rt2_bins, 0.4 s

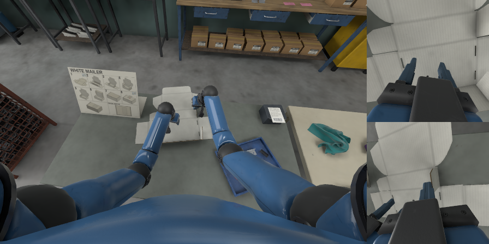R 675 -75 96, 32 25 -92, 11 -97 -23, 0. L 593 66 55, 29 -8 -95, -25 -97 0, 58. Base. Head 0 58. Camera 102 -1 840, 53 0 -85, 0 -100 0

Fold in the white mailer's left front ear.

0 106 152 127 99 129 170 115 95 163 165 115 129 150 255 128 128 128 128 128
